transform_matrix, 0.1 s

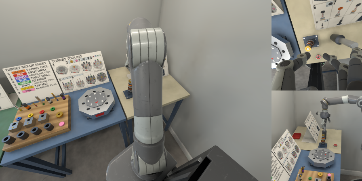R 543 -300 1102, 0 0 -100, -46 -89 0, 40, tips 0 -33 176, 30 116 165, 0 30 178, -30 123 159. Base. Head -37 46. Camera 4 108 1584, 55 -42 -72, -61 -80 0
matrix: 0.890 -0.455 -0.001 0.543 -0.455 -0.890 0.000 -0.300 -0.001 0.001 -1.000 1.102; gripper: 0.040; thumb: 0.000 -0.033 0.176; index: 0.030 0.116 0.165; middle: 0.000 0.030 0.178; ring: -0.030 0.123 0.159
base: 0.000 0.000 0.000
head: -0.650 0.811

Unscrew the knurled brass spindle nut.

matrix: 0.662 -0.750 -0.001 0.546 -0.750 -0.662 0.000 -0.285 -0.001 0.001 -1.000 1.084; index: 0.030 0.121 0.160; ring: -0.030 0.125 0.156
